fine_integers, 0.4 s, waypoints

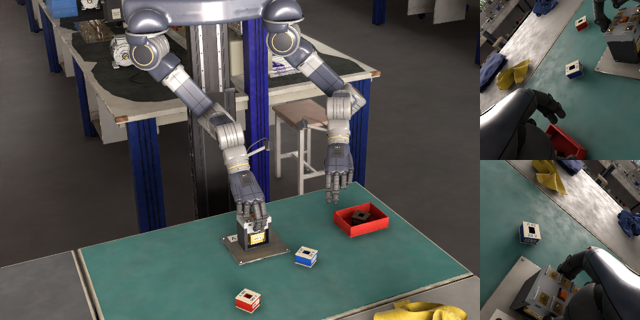R 548 -7 80, 0 -1 -100, 98 18 0, 49, tips 15 12 124, 24 76 125, 6 76 126, -10 43 56, -22 42 51. L 494 232 101, 0 1 -100, -94 34 0, 54, tips 15 -12 124, 24 -81 125, 6 -81 125, -10 -40 66, -21 -39 60. Base. Camera 1966 -331 975, -88 18 -44, 22 98 -3
54772,-705,8045,20121,24094,-71,4928,1467,1176,12424,2410,7601,12532,632,7607,12551,-1003,4264,5590,-2180,4173,5057,49394,23162,10078,-18021,25674,59,5385,1524,-1200,12410,2387,-8090,12521,583,-8081,12532,-975,-3999,6591,-2140,-3876,5958,0,0,0

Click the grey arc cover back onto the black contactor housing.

54762,-697,8198,20119,24107,-76,6438,1467,590,12424,2412,8500,12532,635,8508,12545,-1003,4214,5940,-2180,4073,5407,49393,23159,10054,-18019,25674,52,5400,1540,-1208,12413,2384,-8054,12522,566,-8070,12527,-979,-3989,6589,-2083,-3887,5908,8,7,1
